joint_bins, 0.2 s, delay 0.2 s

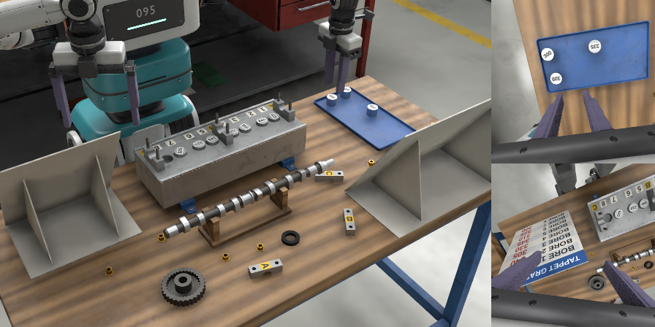R joints 120 51 -92 114 -64 102 -85, 371 -214 294, 0 0 -100, 50 87 0, 128. L joints 97 106 -98 119 88 -90 -76, 282 494 106, 0 -1 -100, 100 1 0, 40. Torso joints 374. Base. Camera 1396 -513 995, -66 42 -62, 54 84 0

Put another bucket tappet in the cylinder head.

127 129 128 129 127 127 128 255 136 137 113 112 123 136 104 80 130 128 128 128
